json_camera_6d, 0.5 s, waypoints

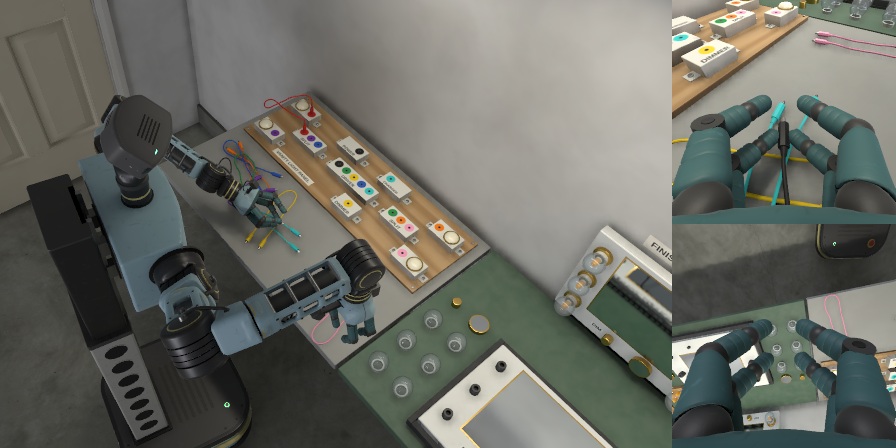R 26 205 1255, -7 61 79, -48 -71 51, 20, tips 19 -18 131, 19 18 131, -19 18 131, -19 -18 131. L -171 -18 1825, 83 51 21, -30 74 -60, 22, tips 19 19 131, 19 -19 131, -19 -12 130, -19 11 129. Base. Camera 1500, 7 -61 -79
{"right": {"position": [0.026, 0.205, 1.255], "rotation": [-0.871, 0.344, -0.349, -0.485, -0.712, 0.508], "gripper": 0.020, "thumb": [0.019, -0.018, 0.131], "index": [0.019, 0.018, 0.131], "middle": [-0.019, 0.018, 0.131], "ring": [-0.019, -0.018, 0.131]}, "left": {"position": [-0.171, -0.018, 1.825], "rotation": [0.466, -0.437, -0.769, -0.299, 0.741, -0.602], "gripper": 0.022, "thumb": [0.019, 0.019, 0.131], "index": [0.019, -0.019, 0.131], "middle": [-0.019, -0.012, 0.130], "ring": [-0.019, 0.011, 0.129]}, "base": [0.000, 0.000, 0.000]}

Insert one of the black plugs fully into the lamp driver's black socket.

{"right": {"position": [0.026, 0.205, 1.255], "rotation": [-0.871, 0.344, -0.350, -0.485, -0.711, 0.509], "gripper": 0.019, "thumb": [0.019, -0.018, 0.131], "index": [0.019, 0.019, 0.131], "middle": [-0.019, 0.019, 0.131], "ring": [-0.019, -0.019, 0.131]}, "left": {"position": [-0.163, -0.174, 1.686], "rotation": [0.358, -0.420, -0.834, -0.521, 0.651, -0.551], "gripper": 0.022, "thumb": [0.019, 0.018, 0.131], "index": [0.019, -0.019, 0.131], "middle": [-0.019, 0.004, 0.122], "ring": [-0.019, -0.004, 0.122]}, "base": [0.000, 0.000, 0.001]}
